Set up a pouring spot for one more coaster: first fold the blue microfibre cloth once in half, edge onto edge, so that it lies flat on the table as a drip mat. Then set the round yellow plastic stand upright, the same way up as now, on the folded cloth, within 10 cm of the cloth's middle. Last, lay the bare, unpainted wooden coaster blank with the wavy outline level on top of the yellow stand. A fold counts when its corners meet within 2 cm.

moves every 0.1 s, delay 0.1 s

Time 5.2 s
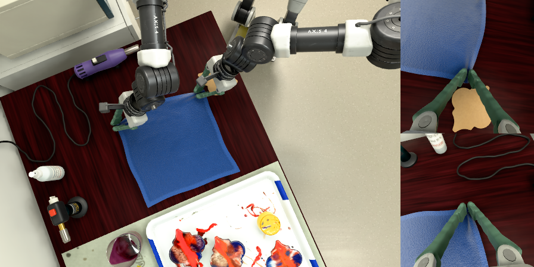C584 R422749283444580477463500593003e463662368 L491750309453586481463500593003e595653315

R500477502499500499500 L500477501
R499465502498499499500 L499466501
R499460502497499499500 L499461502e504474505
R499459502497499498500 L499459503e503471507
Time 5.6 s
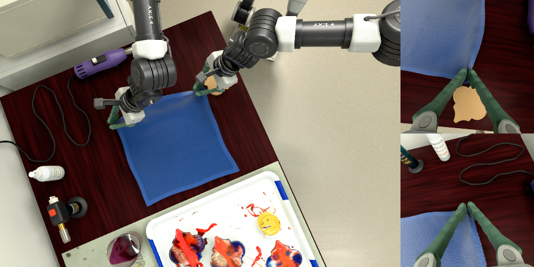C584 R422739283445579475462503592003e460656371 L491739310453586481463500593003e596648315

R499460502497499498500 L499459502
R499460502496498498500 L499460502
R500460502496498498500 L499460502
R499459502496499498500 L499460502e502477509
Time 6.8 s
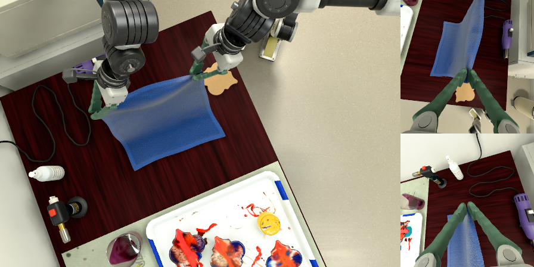C584 R421704285450578463459516590003e450634384 L490704311454587481463500593003e599626322

hold
R503513497498499499500 L504514496
R506527492496498498500 L508528491
R508537487495498498500 L510536485
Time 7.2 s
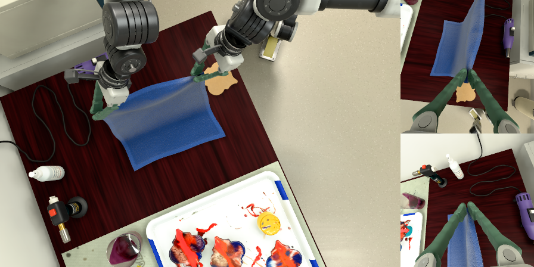C584 R422707285451578461458518589003e449635384 L491708310454587481463500593003e599627322

R510536482495498498500e498519494 L510536480e507520487
R511534479495498498500e505519489 L511535476e509519487
R511531476496498499500 L512532474500500500500e509520488
R511530473496498499500 L512532472e511521488
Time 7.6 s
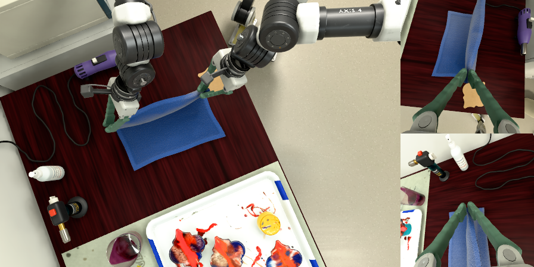C584 R426722277454577455457524587003e448643381 L495723302454587481463500593003e602636316

R510530471496499499500 L511531471e508520490
R510530473497499499500 L511531471
R510526474497499499500 L510528473
R509523478497499499500 L509526477
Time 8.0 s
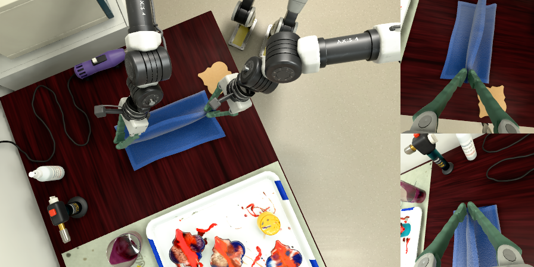C584 R430735265456576452456528585003e456654373 L500736289454587482463500593003e606645311

R507519481497499500500 L508521479
R505516485497499500500 L506517484
R505513488 L505513488
R502506493 L503507493
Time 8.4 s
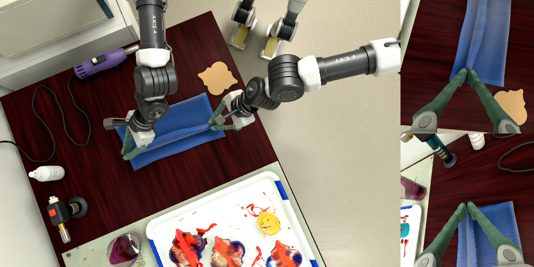C584 R433743257457574449455531584003e465664367 L503745281454587482463500593003e608653309

R501502498
hold
hold
hold
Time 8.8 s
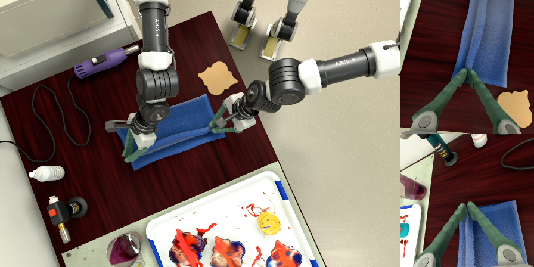C584 R434744256457574449455532583003e465665367 L503746280454587481463500593003e608654308

hold
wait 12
R500500500500500500533 L500500500500500500540
L500500500500500500540
L500500500500500500540
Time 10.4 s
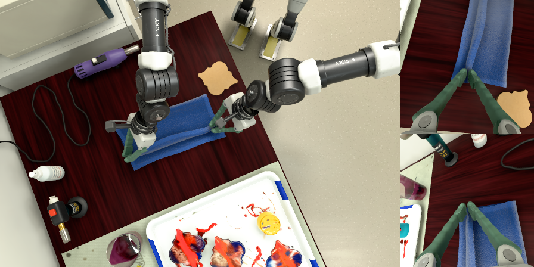C584 R434744256457574449455531584004e465665367 L503746280454587481463500593003e608654309

L500500500500500500540
L500500500500500500537
hold
hold
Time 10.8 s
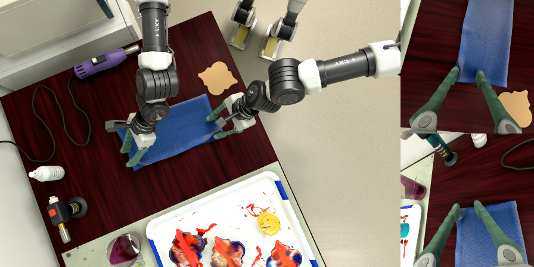C584 R434744256457574449455532583036e465665367 L503746280454587481463500593053e608654309

hold
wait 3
R501492498 L501492498e501492501
R502481496 L502481496e503484502
R502472496 L502472496
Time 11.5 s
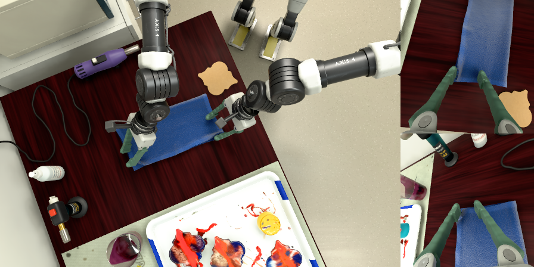C584 R434743256457574449455532583036e465664367 L503745280454587481463500593056e608652309

R501469499 L500469499
R500478500 L500478500
L500491500
R500500499 L499499500
